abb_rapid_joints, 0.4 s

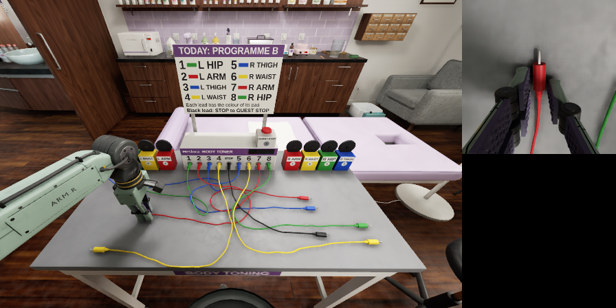R joints -100 105 86 119 -103 -87 -108, 553 271 21, 0 3 -100, 100 -1 0, 18. Torso joints 590. Base. Head 0 39. Camera 242 0 511, 78 0 -63, 0 -100 0
MoveAbsJ [-99.7,104.7,86.3,118.6,-103.1,-86.8,-108.2], vmax, fine, tool0;
g_MoveTo 17.9;
Set_torso [590.3];
Set_base [0.0,0.0,0.0];
Set_head [-0.1,39.0];

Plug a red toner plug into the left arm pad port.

MoveAbsJ [-99.7,104.7,86.3,118.5,-103.2,-86.8,-108.1], vmax, fine, tool0;
g_MoveTo 0.0;
Set_base [0.1,0.0,0.0];
